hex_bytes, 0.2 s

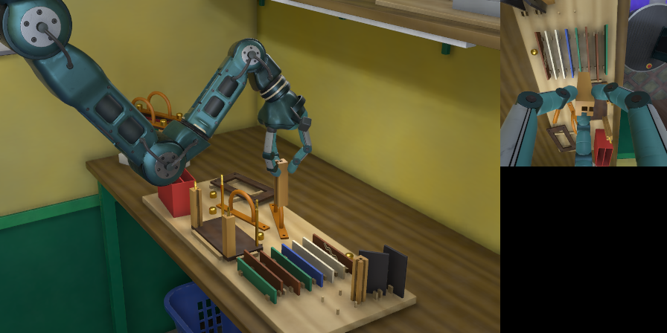R 63 535 1256, 1 100 -1, -100 1 8, 22, tips 0 -18 152, 18 10 152, -17 10 152. Base. Camera 813, 0 39 92, 100 1 0

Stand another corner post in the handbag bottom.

6209387EF7EF7F9786F2E800800800800800800800800800800800800
